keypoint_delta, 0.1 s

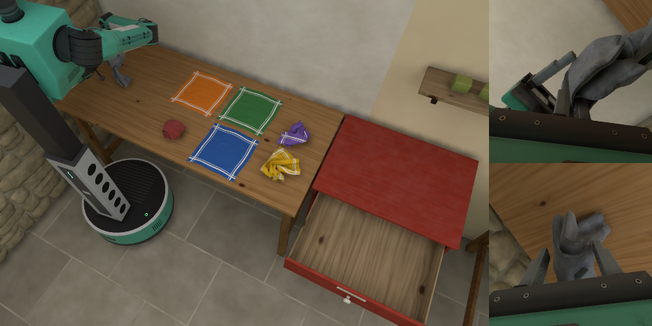R -790 1391 1617, -15 99 4, 75 14 -65, 65. L -800 1371 1593, 65 4 76, -64 57 51, 4. Base. Camera 2385, -3 85 52, 100 4 0

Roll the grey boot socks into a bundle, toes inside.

R498511500500500500500500500 L500500500503497498497503502 B500500500
